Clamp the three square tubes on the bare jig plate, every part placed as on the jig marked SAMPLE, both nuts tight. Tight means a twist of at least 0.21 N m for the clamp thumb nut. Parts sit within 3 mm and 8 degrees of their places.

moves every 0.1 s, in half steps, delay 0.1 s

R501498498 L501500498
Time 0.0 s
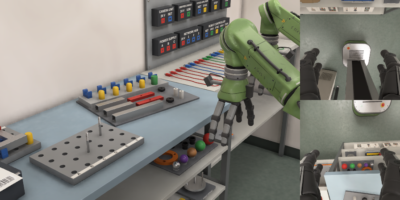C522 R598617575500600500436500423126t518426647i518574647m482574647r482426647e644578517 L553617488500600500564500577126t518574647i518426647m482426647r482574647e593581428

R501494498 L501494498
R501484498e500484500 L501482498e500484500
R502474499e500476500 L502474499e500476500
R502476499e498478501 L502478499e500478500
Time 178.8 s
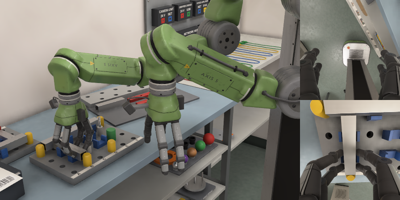C522 R442637499500600501563500578024t518480646i518520646m482520646r482480646e513582528 L505613452500600500473500596126t518574647i518426647m482426647r482574647e578576450

Rr500495500
R502498499m500502500
R502496499t500500501i500501500
R502484499
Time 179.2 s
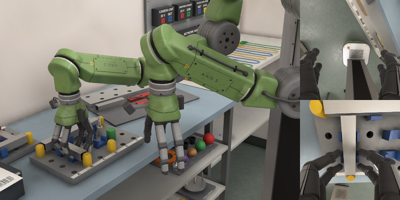C522 R442637499500600500563500578035t518474646i518525647m482524646r482475646e513582528 L505613452500600500473500596126t518574647i518426647m482426647r482574647e578576450

R502468501
R501452502
R502442508500502500500
R506444531500514500500
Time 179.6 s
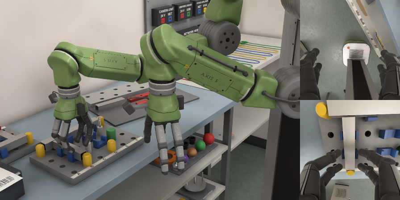C522 R442629499500600500563500578034t518475647i518526647m482525646r482475646e513579528 L505613452500600500473500596126t518574647i518426647m482426647r482574647e578576450

R512454559500528500500
R517468585499540498500
R520478602499548498500
R520488613501552498500
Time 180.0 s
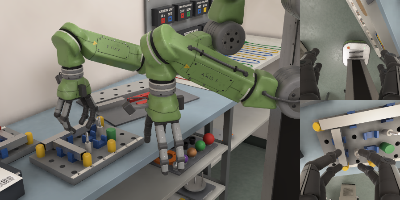C522 R445620513499600500579501562034t518475647i518526647m482525646r482475646e518578536 L505613452500600500473500596126t518574647i518426647m482426647r482574647e578576450

R521496615501554498500
R521500615502556499500
R521500617502556499500
R521500617501556498500
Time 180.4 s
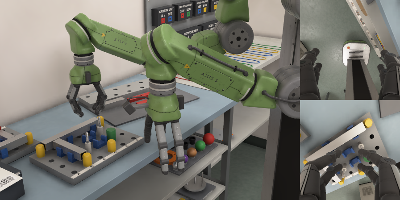C522 R449619537499600499596501526034t518475647i518526647m482525646r482475646e524580544 L505613452500600500473500596126t518574647i518426647m482426647r482574647e577576450

R521500617501556498500
R523502614502554499500
R521502617502554499500
R523506614502554499500
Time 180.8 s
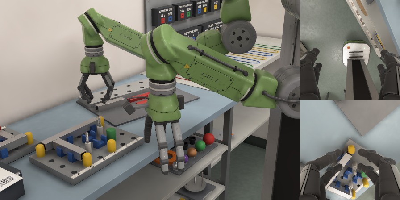C522 R453620562499600499599500486034t518475647i518526647m482525646r482475646e526581551 L505613452500600500473500596126t518574647i518426647m482426647r482574647e577576450

R522508612502554499500
R520512613502554499500
R520518611502554499500
R520528604502550499500
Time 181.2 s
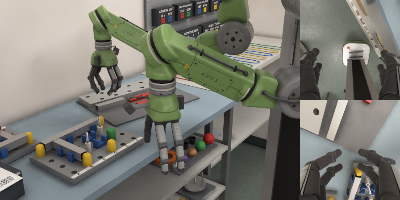C522 R458622586500600499585500448034t518475647i518526647m482525646r482475646e525583559 L505613452500600500473500596126t518574647i518426647m482426647r482574647e577576450

R520536596502546499500
R516542574502536499500
R512548553502526501500
R508548529502514501500
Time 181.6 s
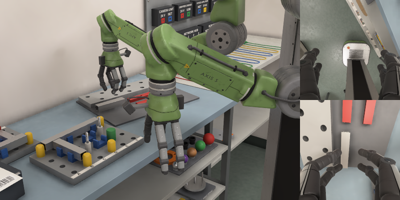C522 R461631605500600499565499424034t518475647i518526647m482525646r482475646e524588566 L505613452500600500473500596126t518574647i518426647m482426647r482574647e577576450

R503540512502506501500
R502522501
hold
hold
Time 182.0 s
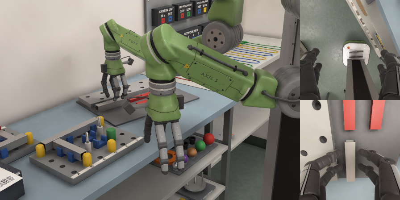C522 R462638608500600500562500421034t518475647i518526647m482525646r482475646e525590566 L505613452500600500473500596126t518574647i518426647m482426647r482574647e577576450

hold
R502506499
R502514499500502500500
R501516498
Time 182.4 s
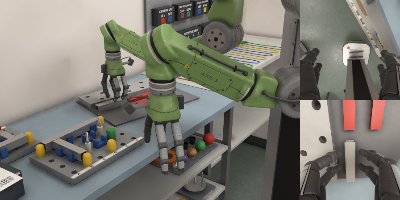C522 R462639608500600500562500421034t518475647i518526647m482525646r482475646e525591566 L505613452500600500473500596126t518574647i518426647m482426647r482574647e577576450

R501516498
R501514498
R502508499
hold
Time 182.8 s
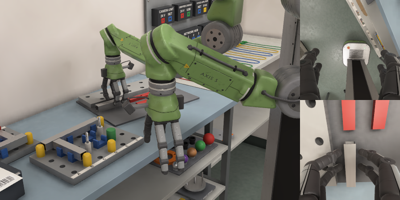C522 R462643608500600500561500421034t518475647i518526647m482525646r482475646e525592566 L505613452500600500473500596126t518574647i518426647m482426647r482574647e577576450

hold
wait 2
Rt500506499i500495500m500495500r500504500
hold
Rt500506500i500495500
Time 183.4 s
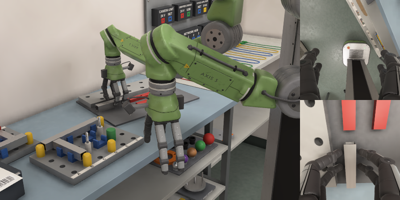C522 R462643608500600500561500421027t518479646i518523647m482522646r482477646e525592566 L505613452500600500473500596126t518574647i518426647m482426647r482574647e577576450

Rt500504500i500495500m500495500r500504500
Rt500504500i500495500m500495500r500504500
Rt500499500i500499500m500501500
R504500499t500499500m500501500r500504501
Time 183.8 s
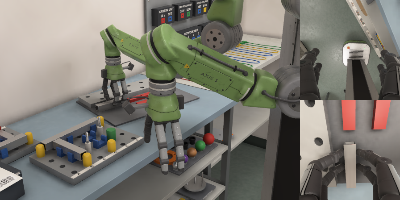C522 R462643608500600500561500421022t518481647i518520647m482520647r482481646e525592566 L505613452500600500473500596126t518574647i518426647m482426647r482574647e577576450

Rt500501499i500498499m500498499r500499500
Rt500514495i500480493m500480493r500517494
R501498498t500526488i500464482m500464482r500533482
Rt500533481i500455470m500455471r500544471
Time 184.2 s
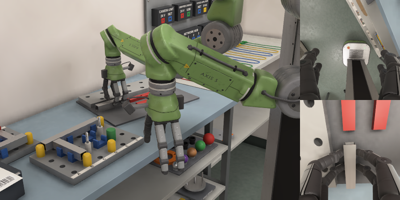C522 R462643608500600500561500421019t518482646i518518646m482517646r482482646e525592565 L505613452500600500473500596126t518574647i518426647m482426647r482574647e577576450

Ri500456471m500457472r500543472
R502490499t500532482
R502476499
R501462496500496500500
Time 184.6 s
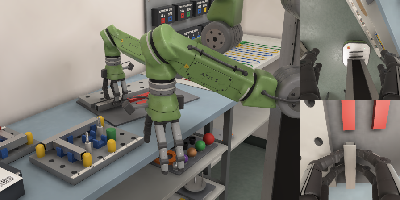C522 R462641608500600500561500421018t519483646i518517646m482517646r482483646e525592566 L505613452500600500473500596126t518574647i518426647m482426647r482574647e577576450

R501450487500492500500
R500444475500486500500
R495438460500476500500
R493440442500464500500
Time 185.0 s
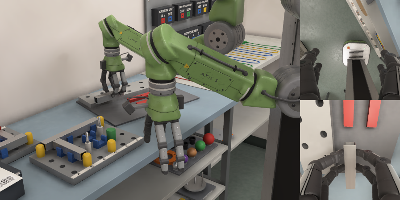C522 R461630603500600501569501428018t519483646i518517646m482517646r482483646e525588564 L505613452500600500473500596126t518574647i518426647m482426647r482574647e577576450

R489446422498452501500
R487454406498442499500
R486462396499434498500
R487472390500430500500
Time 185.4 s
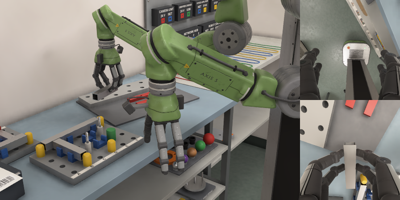C522 R458620585500600501592500462018t519483646i518517646m482517646r482483646e526582557 L505613452500600500473500596126t518574647i518426647m482426647r482574647e577576450

R486480388498430501500
R484486388498430499500
R484492388498430499500
R484494388498428501500
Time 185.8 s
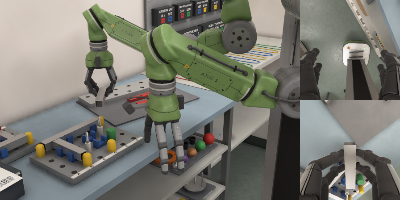C522 R454617561500600501599499513018t519483646i518517646m482517646r482483646e526579550 L505613452500600500473500596126t518574647i518426647m482426647r482574647e577576450

R484498388498428501500
R485506390498432501500
R487512398498436501500
R490522409498444501500r500541474
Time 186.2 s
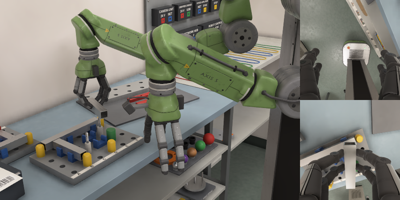C522 R450619537500600501580499560018t519483646i518517646m482517646r482483646e524577543 L505613452500600500473500596126t518574647i518426647m482426647r482574647e578576450

R491532430498456501500
R493538452496470501500
R498538476496484501500
R502530491499494502500
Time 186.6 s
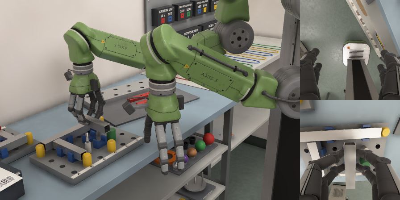C522 R448627526501600500563499578018t519483646i518517646m482517646r482483646e522581540 L505613452500600500473500596126t518574647i518426647m482426647r482574647e578576450

hold
Re502478501
Re500476500
Re498482501
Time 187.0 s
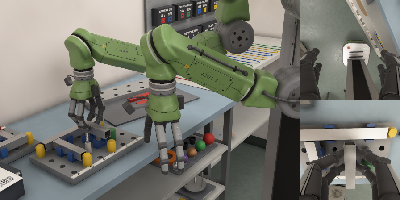C522 R448629526500600500563500578018t519483646i518517646m482517646r482483646e523580540 L505613452500600500473500596126t518574647i518426647m482426647r482574647e578576450

Re500490500
hold
hold
hold
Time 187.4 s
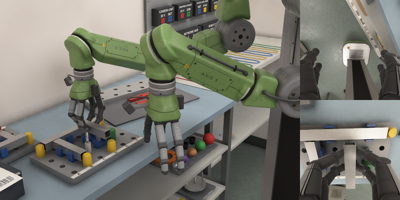C522 R448629526500600500563500578018t519483646i518517646m482517646r482483646e523579540 L505613452500600500473500596126t518574647i518426647m482426647r482574647e578576450

R501498502500498500500
R501502504500496500500
R501502504
R502502501
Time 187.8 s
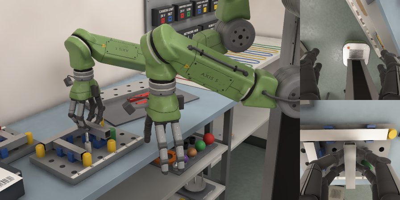C522 R448630527500600500561500579018t519483646i518517646m482517646r482483646e523579540 L505613452500600500473500596126t518574647i518426647m482426647r482574647e578576450

R502506499
R502510499
R502514499
R502518501
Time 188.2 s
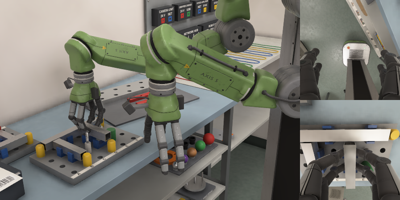C522 R448632527500600500561500579018t519483646i518517646m482517646r482483646e523581540 L505613452500600500473500596126t518574647i518426647m482426647r482574647e578576450

R502520499
R502518499
R502510499
hold
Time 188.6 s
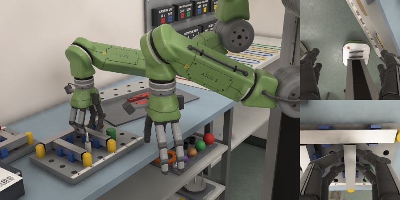C522 R448636527500600500561500579018t519483646i518517646m482517646r482483646e524582540 L505613452500600500473500596126t518574647i518426647m482426647r482574647e578576450

hold
Rt500524488i500464480m500465481r500533483
Rt500509497i500487495m500487495r500512496
Rt500499500i500500501m500500501r500500501
R502500501t500499500i500501500m500501500r500499500
Rt500499500i500501500m500501500r500499500
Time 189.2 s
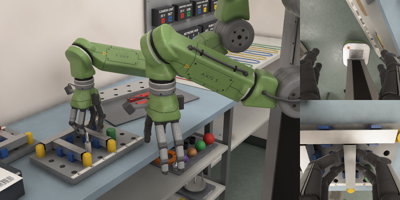C522 R448636527500600500561500579022t519481646i518519647m482519647r482481647e523582540 L505613452500600500473500596126t518574647i518426647m482426647r482574647e578576450

Rt500499499i500502499m500502499r500499499
R502500499t500496499i500505499m500505499r500496499
Rt500494500i500506500m500506500r500495500
Ri500504500m500504500
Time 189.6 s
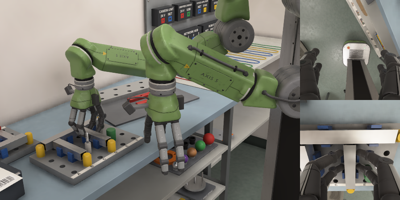C522 R448636527500600500561500579030t519477646i518523646m482523646r482478646e523582540 L505613452500600500473500596126t518574647i518426647m482426647r482574647e578576450

Rt500498501m500502501
R502496499
R502484499
R502468501
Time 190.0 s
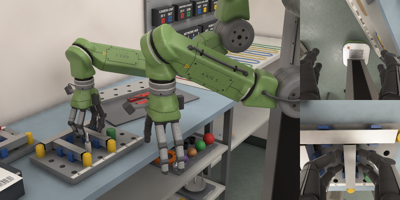C522 R448635527500600500561500579034t519475646i518525646m482525647r482475646e523582540 L505613452500600500473500596126t518574647i518426647m482426647r482574647e578576450

R505454509500504500500
R508446521500510500500
R515444541500522500500
R522448565499534498500
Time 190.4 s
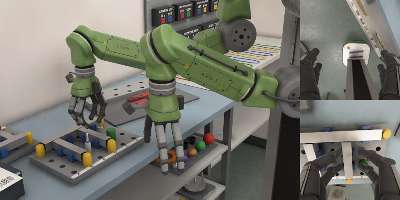C522 R449625531499600500568501574034t519475647i518525646m482525647r482475646e525578541 L505613452500600500473500596126t518574647i518426647m482426647r482574647e578576450

R529460585499546498500
R534470601501554498500
R540480609501560498500
R545488612502562499500
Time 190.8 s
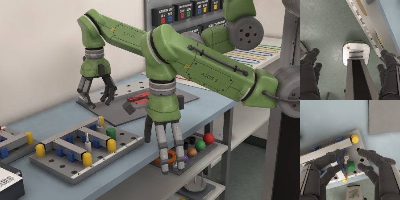C522 R456618551499600499590501543034t519475647i518525646m482525647r482475646e531576547 L505613452500600500473500596126t518574647i518426647m482426647r482574647e578576450

R549494611502562499500
R553498610501562498500
R556502607501564498500
R560506606501564498500
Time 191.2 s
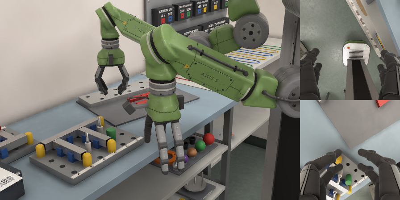C522 R467617575499600499600501498034t519475647i518525646m482525647r482475646e537577552 L505613452500600500473500596126t518574647i518426647m482426647r482574647e577576450

R564510605501562498500
R567514602502562499500
R570522597502562499500
R573528592501562498500
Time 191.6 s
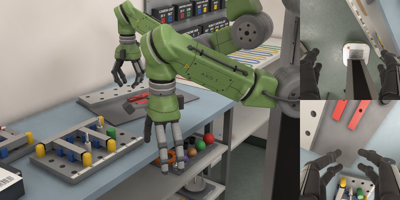C522 R481620596499600499589500454034t519475647i518525646m482525647r482475646e542581555 L505613452500600500473500596126t518574647i518426647m482426647r482574647e577576450

R569540587501556498500
R563550578502550499500
R549560559502540499500
R536564540502526499500
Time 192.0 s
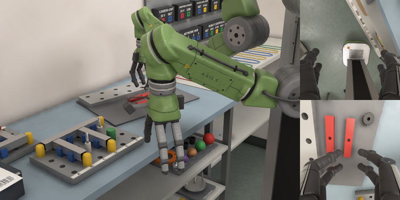C522 R493630612499600499567500425034t519475647i518525646m482525647r482475646e544587558 L505613452500600500473500596126t518574647i518426647m482426647r482574647e577576450

R520558521502514499500
R510546508502506499500
R504524501
R502506499
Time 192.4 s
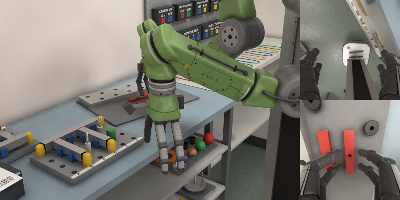C522 R496640615500600499562500421034t519475647i518525646m482525647r482475646e545592558 L505613452500600500473500596126t518574647i518426647m482426647r482574647e577576450

hold
hold
R501508498500502500500
R499516498
R500518500
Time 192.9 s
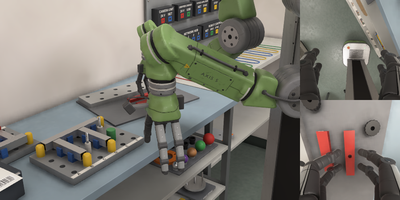C522 R496642615500600500561500421034t519475647i518525646m482525647r482475646e545593557 L505613452500600500473500596126t518574647i518426647m482426647r482574647e577576450

R502518499
R502514499
R502510499
hold
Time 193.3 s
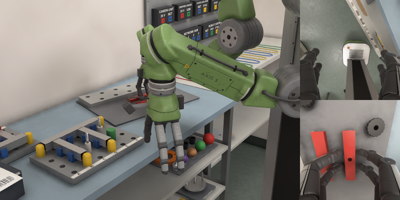C522 R496645615500600500561500421034t519475647i518525646m482525647r482475646e545594557 L505613452500600500473500596126t518574647i518426647m482426647r482574647e577576450

hold
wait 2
Rt500505500i500496500m500495500r500505500
hold
Rt500505500i500496500
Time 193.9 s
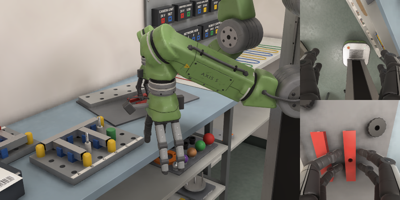C522 R496645615500600500561500421030t519478647i518523646m482524647r482477647e545594557 L505613452500600500473500596126t518574647i518426647m482426647r482574647e577576450

Rt500505500i500496500m500494499r500505500
Rt500505500i500496500m500494500r500505500
Rt500499500i500496500
Rt500501500i500499500m500499500r500501500
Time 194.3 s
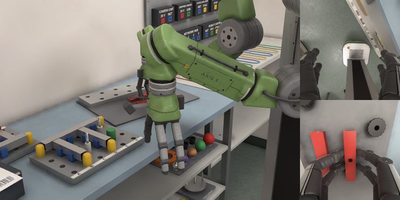C522 R496645615500600500561500421022t519482647i518520647m482520647r482482647e545594557 L505613452500600500473500596126t518574647i518426647m482426647r482574647e577576450

Rt500513495i500482493m500482493r500517493
R501502498t500526488i500467483m500466482r500534482
Rt500533481i500456472m500456471r500544471
R501492498
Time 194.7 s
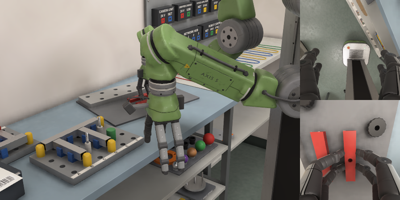C522 R496646615500600500561500421018t519484646i518518646m482517646r482484646e545594557 L505613452500600500473500596126t518574647i518426647m482426647r482574647e577576450

R501480498t500531482i500458473
R498462494
R494450487
R487446475500498500500
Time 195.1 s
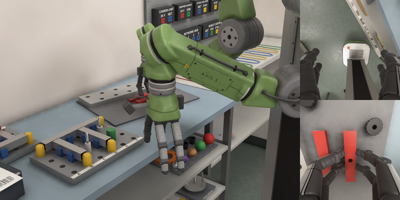C522 R495640614500600500561500421017t519485646i518518646m482517646r482484646e545592557 L505613452500600500473500596126t518574647i518426647m482426647r482574647e577576450

R476446459500496500500
R463448442500496500500
R455452425500496500500
R450460414500494500500
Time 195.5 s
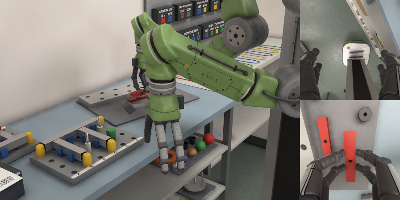C522 R489630604500600501563501422017t519485646i518518646m482517646r482484646e544588554 L505613452500600500473500596126t518574647i518426647m482426647r482574647e577576450

R448468406498492501500
R447474403498492501500
R448480400498494501500
R449486398498494501500
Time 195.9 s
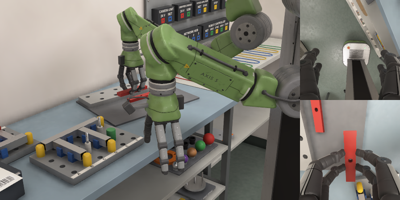C522 R477623584500600501567501426017t519485646i518518646m482517646r482484646e542585551 L505613452500600500473500596126t518574647i518426647m482426647r482574647e577576450

R451488397498494501500
R455492394498492501500
R456494392498492501500
R461496393498494501500
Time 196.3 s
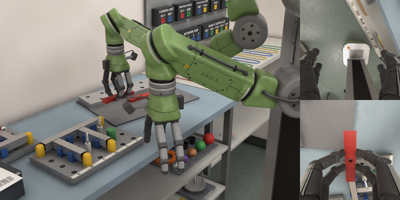C522 R466621562500600501571500429017t519485646i518518646m482517646r482484646e536585548 L505613452500600500473500596126t518574647i518426647m482426647r482574647e577576450

R462496392498494501500
R466496389498492501500
R468498389499492502500
R471500392499494502500
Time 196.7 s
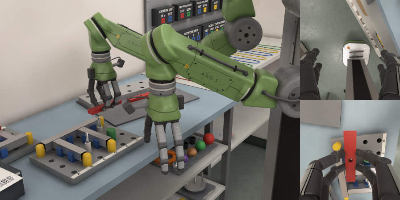C522 R458621539501600501574500433017t519485646i518518646m482517646r482484646e529585543 L505613452500600500473500596126t518574647i518426647m482426647r482574647e578576450

R474498397498494501500
R479498406498494501500
R482500418
R487506435498496501500
